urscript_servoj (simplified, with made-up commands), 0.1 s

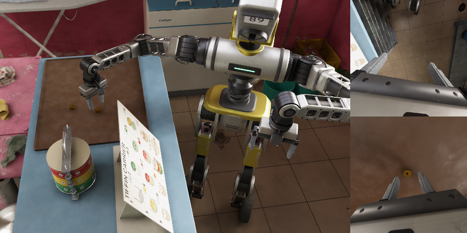R joints -50 47 63 101 -114 98 -91, 157 -601 59, 1 0 -100, 89 -45 1, 49. L joints 107 41 -87 113 -73 98 -107, 379 137 265, 0 0 -100, 0 100 0, 110. Torso joints 468. Base. Camera 1174 2 1189, -67 -16 -73, -26 96 3
right: servoj([-0.8753, 0.8206, 1.1015, 1.7544, -1.9944, 1.7104, -1.5909])
right: rq_move(141)
left: servoj([1.8622, 0.7211, -1.5248, 1.9675, -1.2752, 1.7021, -1.8687])
left: rq_move(0)
set_torso([0.468])
set_base([0.000, 0.000, 0.0000])

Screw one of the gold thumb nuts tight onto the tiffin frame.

right: servoj([-0.8747, 0.8067, 1.0482, 1.7405, -2.0219, 1.6614, -1.5971])
